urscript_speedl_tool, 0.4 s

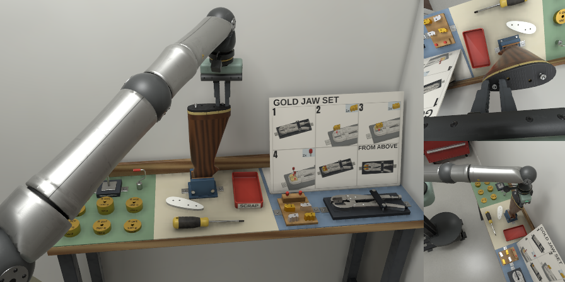R 25 510 1078, 3 100 4, -100 2 7, 15. Camera 821, -1 51 86, 100 1 0

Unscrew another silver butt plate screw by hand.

speedl(in_tool([0.000, -0.001, -0.001, 0.00, -0.01, 2.24]), a=5)
rq_move(221)
